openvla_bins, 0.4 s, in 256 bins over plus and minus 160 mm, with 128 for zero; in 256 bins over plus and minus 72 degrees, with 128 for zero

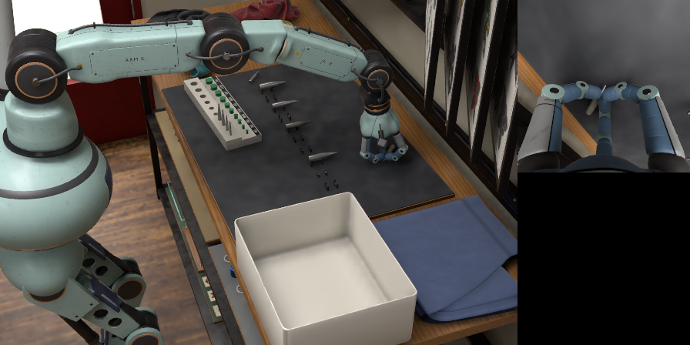R 303 -35 1854, 20 75 63, -83 -21 52, 1, tips 0 -13 133, 6 3 132, -4 4 132. Base. Camera 1151, -3 -78 -62

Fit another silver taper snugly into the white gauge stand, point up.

90 110 130 129 138 149 13 128 128 128 128 128 128 128 128 128 128 128 128
